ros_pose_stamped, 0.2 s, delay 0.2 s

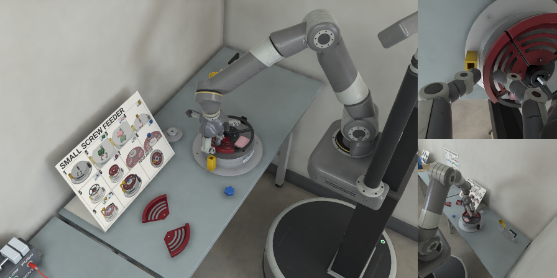R 488 246 115, -3 -11 -99, 6 -99 11, 19, tips 0 -22 176, 30 124 157, 0 20 178, -30 124 158. Base. Camera -129 1231 1415, 37 -57 -74, -84 -55 0
pose: {position: {x: 0.4884, y: 0.2461, z: 0.1154}, orientation: {x: 0.998, y: 0.027, z: -0.015, w: 0.056}}
gripper: {position: 0.0190}
thumb: {thumb_x: 0.0000, thumb_y: -0.0225, thumb_z: 0.1758}
index: {index_x: 0.0303, index_y: 0.1242, index_z: 0.1571}
middle: {middle_x: 0.0000, middle_y: 0.0199, middle_z: 0.1782}
ring: {ring_x: -0.0303, ring_y: 0.1239, ring_z: 0.1577}
base: {forward: 0.0000, left: 0.0000, turn_left: 0.000}

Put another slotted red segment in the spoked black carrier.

pose: {position: {x: 0.4945, y: 0.2733, z: 0.1372}, orientation: {x: 0.984, y: 0.167, z: -0.002, w: 0.057}}
gripper: {position: 0.0193}
thumb: {thumb_x: 0.0000, thumb_y: -0.0227, thumb_z: 0.1757}
middle: {middle_x: 0.0000, middle_y: 0.0196, middle_z: 0.1781}
ring: {ring_x: -0.0303, ring_y: 0.1245, ring_z: 0.1571}
base: {forward: 0.0001, left: 0.0000, turn_left: 0.000}
